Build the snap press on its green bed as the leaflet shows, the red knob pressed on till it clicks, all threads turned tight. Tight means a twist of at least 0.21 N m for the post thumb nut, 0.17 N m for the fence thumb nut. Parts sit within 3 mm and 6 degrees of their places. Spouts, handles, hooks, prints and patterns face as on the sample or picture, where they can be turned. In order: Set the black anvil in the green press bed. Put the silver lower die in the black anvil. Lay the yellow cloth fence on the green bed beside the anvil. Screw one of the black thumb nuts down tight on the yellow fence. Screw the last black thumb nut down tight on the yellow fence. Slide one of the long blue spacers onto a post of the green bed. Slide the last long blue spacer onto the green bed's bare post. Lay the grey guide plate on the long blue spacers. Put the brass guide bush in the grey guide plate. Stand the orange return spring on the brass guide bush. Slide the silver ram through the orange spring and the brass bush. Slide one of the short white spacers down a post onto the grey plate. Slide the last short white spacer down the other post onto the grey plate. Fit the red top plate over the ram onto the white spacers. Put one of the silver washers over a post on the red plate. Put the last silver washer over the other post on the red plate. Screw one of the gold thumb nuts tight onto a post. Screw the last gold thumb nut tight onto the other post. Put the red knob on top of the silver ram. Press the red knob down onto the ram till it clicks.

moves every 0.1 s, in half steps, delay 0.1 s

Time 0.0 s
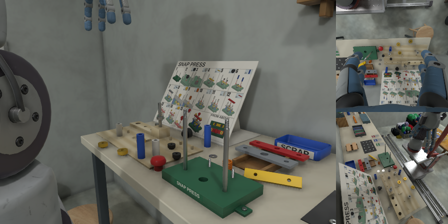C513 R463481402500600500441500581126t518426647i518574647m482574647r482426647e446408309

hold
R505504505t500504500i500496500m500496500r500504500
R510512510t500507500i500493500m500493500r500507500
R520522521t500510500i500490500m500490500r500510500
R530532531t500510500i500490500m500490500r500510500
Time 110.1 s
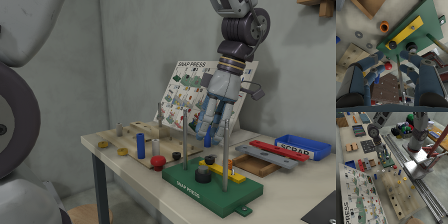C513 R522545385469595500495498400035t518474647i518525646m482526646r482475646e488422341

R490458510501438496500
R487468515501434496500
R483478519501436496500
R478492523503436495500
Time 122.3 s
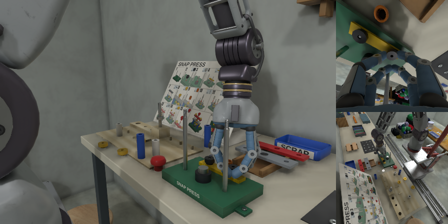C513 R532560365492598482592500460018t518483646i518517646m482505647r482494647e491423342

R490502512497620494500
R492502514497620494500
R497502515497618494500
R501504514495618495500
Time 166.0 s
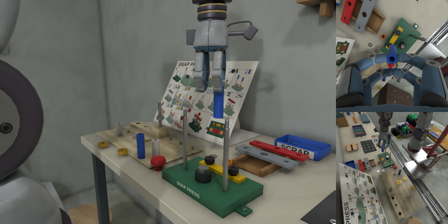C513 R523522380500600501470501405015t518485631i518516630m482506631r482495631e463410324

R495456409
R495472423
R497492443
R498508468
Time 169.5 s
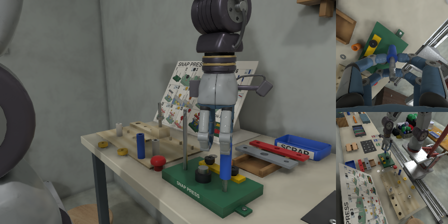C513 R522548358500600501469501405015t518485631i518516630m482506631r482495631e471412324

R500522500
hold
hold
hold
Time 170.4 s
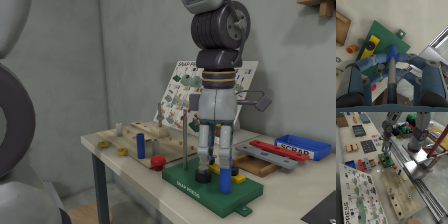C513 R522553358500600501469501405016t518485631i518516631m482506631r482495631e475413327

Rt500499499i500501499m500501499r500499499
hold
Rt500495500i500504499m500505500r500495500
Rt500493501i500508500m500511500r500489500
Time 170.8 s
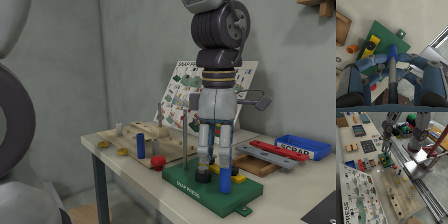C513 R522553358500600501469501405020t518483630i518519631m482508631r482493631e475413327

Ri500509500m500514500r500485500
Rt500497500i500505500
Rt500503500i500498500m500502500r500497500
R500486498t500501500i500499500m500502500r500498500
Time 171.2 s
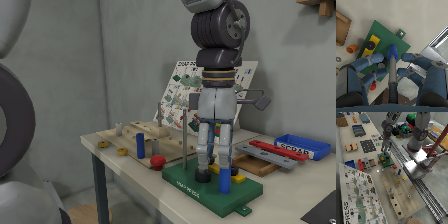C513 R522553358500600501469501405034t518476631i518527631m482521631r482480631e475413327

R500470498t500499500i500501500m500503500r500497500
R500444500i500502500
R498424502500498500500i500501500
R491408508500496500500i500498500
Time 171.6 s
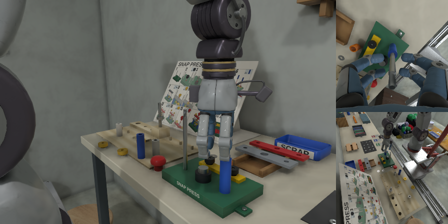C513 R522547358500600501469501405034t518477631i518527631m482523631r482477631e470412324

R483404518500494500500i500497500
R468418535500492500500
R453438550500488502500
R438470567498488502500
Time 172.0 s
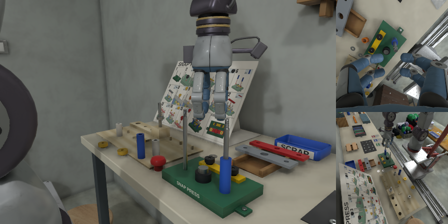C513 R519529361501600501473501404033t518476631i518524631m482524631r482476631e457408316

R429494577498486500500
R424514582500486500500
R422522582500486502500
R422526582500486502500
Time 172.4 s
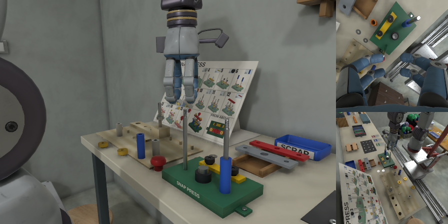C513 R505526376501600500482500402032t518476631i518524630m482524631r482476631e454408317

R422528582500484502500
R424530582502486502500
R426534581502486502500
R428542579502488500500
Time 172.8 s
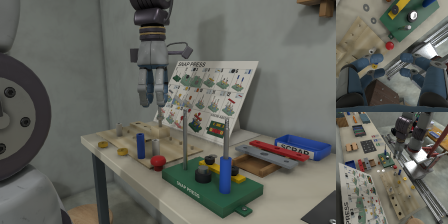C513 R490531392500600500492500400032t518476631i518524630m482524631r482476631e455409326

R432552572500492500500
R449562555500496502500
R468562535
R485552517
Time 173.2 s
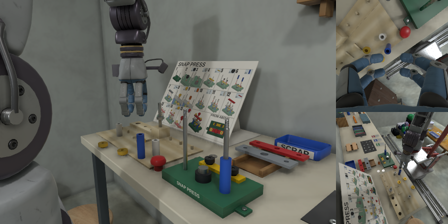C513 R476541406501600499499499400032t518476631i518524630m482524631r482476631e456413341

R493534507
R500518502
R500506500
hold
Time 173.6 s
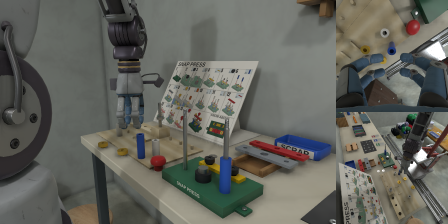C513 R474549409500600500499500400032t518476631i518524630m482524631r482476631e457416347

hold
hold
R502510500
R502524500
R502536500502500500500
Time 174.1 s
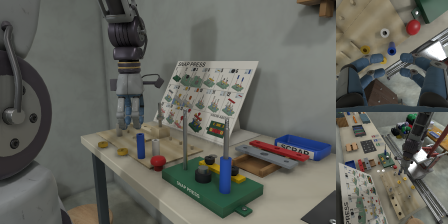C513 R474549409500600500499500400032t518476631i518524630m482524631r482476631e457416348

R502538500
R502530500
R500522500
hold
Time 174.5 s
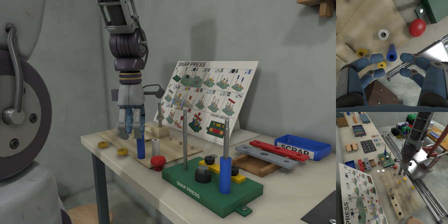C513 R475556408500600501499501400032t518476631i518524630m482524631r482476631e459418353

hold
R500500500
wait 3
Rt500503500i500497500m500496500r500504500
R500502500t500505500i500495500m500495500r500506500
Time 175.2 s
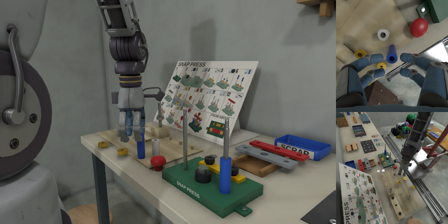C513 R475557409500600501499501400032t518476631i518524630m482524631r482476631e459418354

Ri500495500m500495500
Rt500503500i500495500m500495500r500506500
Rt500502500i500495500m500495500r500506500
Rt500503500i500495500m500495500r500506500
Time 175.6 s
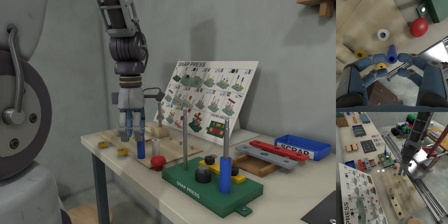C513 R475558409500600501499501400021t518481631i518518631m482518631r482483631e459419354

Rt500499500i500501500m500495500r500506500
Ri500501500m500495500r500506500
Rm500495500r500506500
Rm500495500r500506500
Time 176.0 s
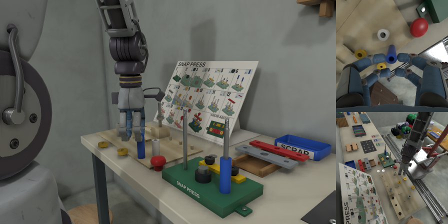C513 R475558409500600501499501400021t518480631i518518631m482512631r482490631e459419354

Rm500495500r500505500
Rm500495500
Rt500504499i500497499m500498499r500503498
Rt500507498i500493497m500494496r500507496
Rt500503500i500497500m500496499r500502499
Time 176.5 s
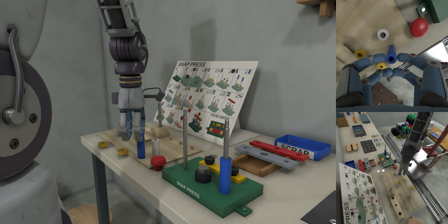C513 R475558409500600501499501400021t518481631i518518631m482508631r482494632e459419354

Rt500503499i500496498m500496498r500504498
Rt500506497i500492496m500492495r500508495
Rt500508496i500489494m500489493r500512493
Rr500511493
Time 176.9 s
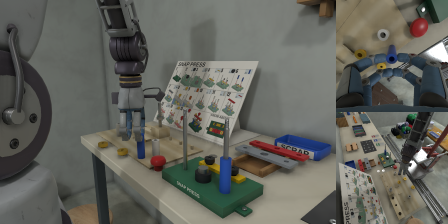C513 R475558409500600501499501400018t518483631i518517631m482507631r482495631e459419354

Rt500508497i500488495m500488494r500512493
Rt500508496
R500492500
R502478498
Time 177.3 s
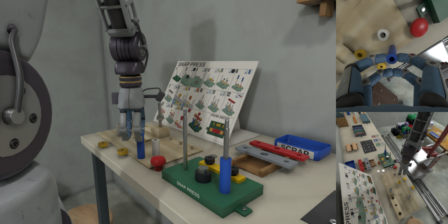C513 R475558409500600501499501400016t518484631i518517630m482506630r482496631e459419354

R505456495
R512434488
R522418477
R538410464
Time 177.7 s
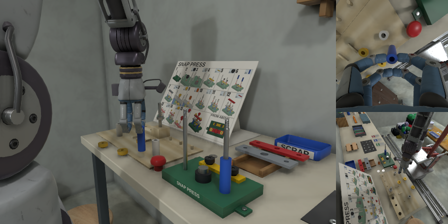C513 R476550407500600501499501400016t518484631i518517631m482506631r482496631e458416347

R550412454
R557416446498502498500
R560420444
R562422441
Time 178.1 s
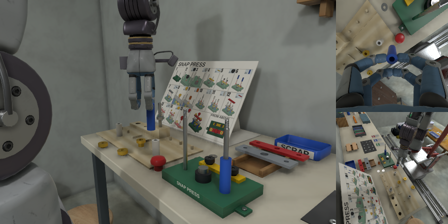C513 R485532399500600501498501400016t518484631i518517631m482506631r482496631e455410330

R560426442
R557430446498502500500
R552442451
R545462459
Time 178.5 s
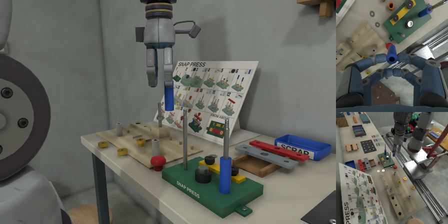C513 R497517387500600501497501400016t518484631i518517631m482506631r482496631e452408317

R533486469
R517508484
R507514495
R502510500
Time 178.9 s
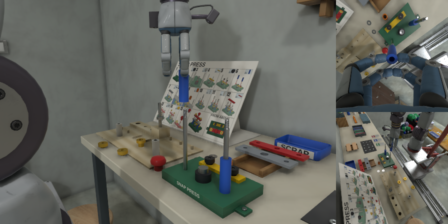C513 R504513381500600500497500400016t518484631i518517631m482506631r482496631e451408315

hold
hold
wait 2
R500502500
R500506500
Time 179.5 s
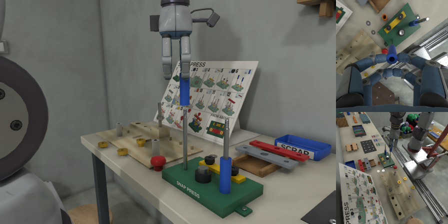C513 R504514381500600500497500400016t518484631i518517631m482506631r482496631e451408315

R500510500
R500510500
R500510500
R500512500
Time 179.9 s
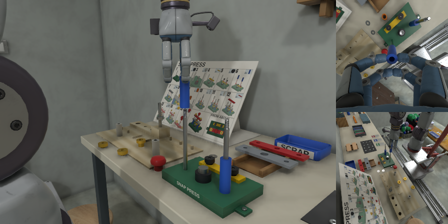C513 R504516381500600500497500400016t518484631i518517631m482506631r482496631e452408316

R500512500
R500512500
R500508500
hold
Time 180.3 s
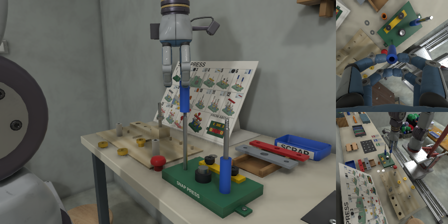C513 R504519381500600500497500400016t518484631i518517631m482506631r482496631e453408317

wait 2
R500512500
R500526500
R500542500
R500552500
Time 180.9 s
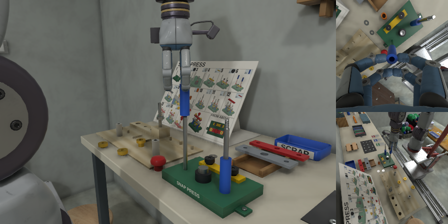C513 R504521381500600500497500400016t518484631i518517631m482506631r482496631e454408318

R502558500
R500562500
R500560500
R500562500
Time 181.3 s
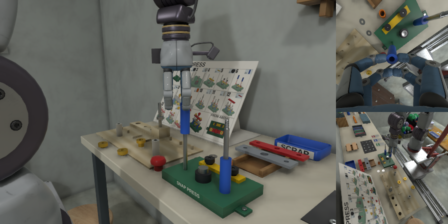C513 R504532381500600500497500400016t518484631i518517631m482506631r482496631e458409324

R500560500
R500562500
R500556500
R500550500
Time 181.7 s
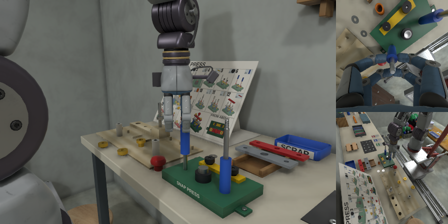C513 R504545381500600500497500400016t518485631i518517631m482506631r482496631e464412331

R500534500
R500522502
hold
hold
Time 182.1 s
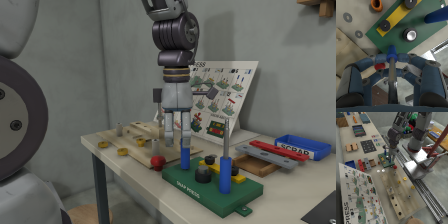C513 R504552381500600500497500400016t518485631i518517631m482506631r482496631e469414336

hold
Rt500503498i500494497m500494497r500506496
R500498500t500499500i500499500m500499500r500501500
Ri500501500m500501500r500499500
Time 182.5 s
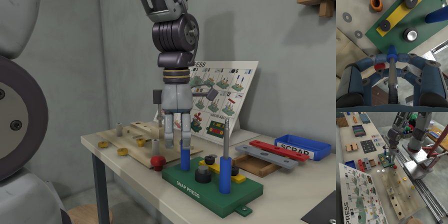C513 R504553381500600500497500400016t518485631i518517631m482506631r482495631e469414337

hold
Rt500499499m500501499r500499499
Ri500501499
Rt500495500i500504500m500504500r500496500
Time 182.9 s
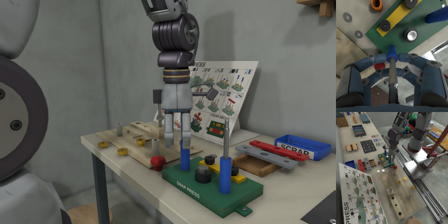C513 R504553381500600500497500400020t518483631i518519631m482508631r482494631e469414337

Rt500493500i500508499m500511500r500489500
Ri500508500m500514500r500485500
Rt500497500i500504499
Rt500500501i500501500m500506500
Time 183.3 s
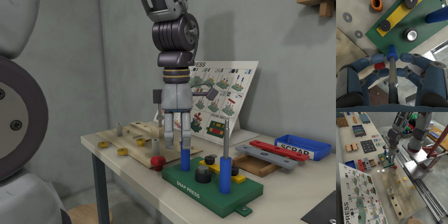C513 R504553381500600500497500400032t518477630i518525631m482517631r482485631e469414337

Rt500501501i500498500
R500496500t500501500m500501500r500498500
R500482500t500497500i500502500m500504500r500495500
R500462500t500493500i500507500m500508500r500492500
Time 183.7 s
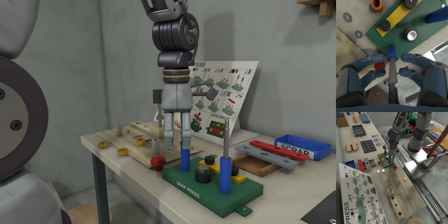C513 R504553381500600500497500400033t518477631i518525631m482523631r482478631e468414336

R500438500500496500500t500492500i500507501m500508500r500492500
R502418500500490500500i500504500
R502402500500474500500
R507398503498458500500
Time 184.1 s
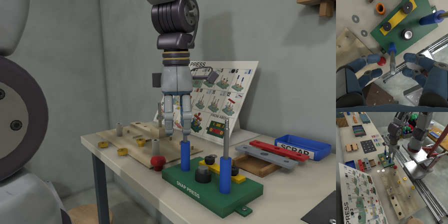C513 R504541381500600500500500400046t518469631i518531631m482530631r482470631e462411329

R520408506498444500500
R534432510498438500500
R549462513498436500500
R559490519498436498500
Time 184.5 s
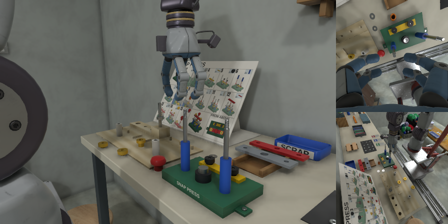C513 R508523382501600500534499406047t518468631i518531631m482531631r482469631e456409321

R565514520498434498500
R563528519498434498500
R560536517500434498500
R558540517500436498500
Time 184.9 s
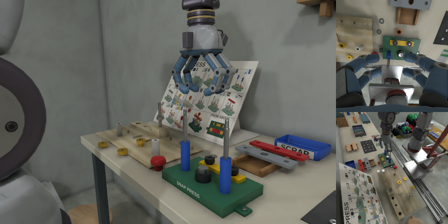C513 R520524385501600498572498431047t518468631i518531631m482531631r482469631e464411328

R558540517500436498500
R556542518500434498500
R556540518500434498500
R556540518500434498500
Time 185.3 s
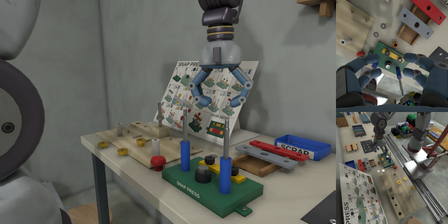C513 R532532389503600499595497469047t518468631i518531631m482531631r482469631e474415335

R558540515502434498500
R558540515502434498500
R560542517502436498500
R563546519501438496500
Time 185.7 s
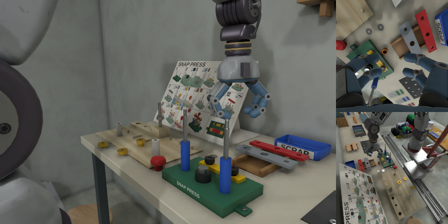C513 R543540392504600501599496515047t518468631i518531631m482531631r482469631e484420342

R569554519502442498500
R569562519502450498500
R561562519500466498500
R543554514500482498500
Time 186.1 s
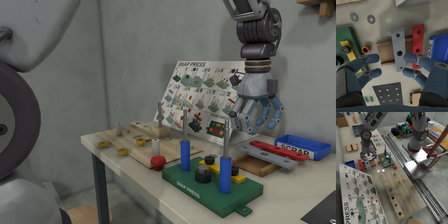C513 R557551396504600503585495552047t518468631i518531631m482531631r482469631e496429348

R526542507
R511526502
R502512502
hold
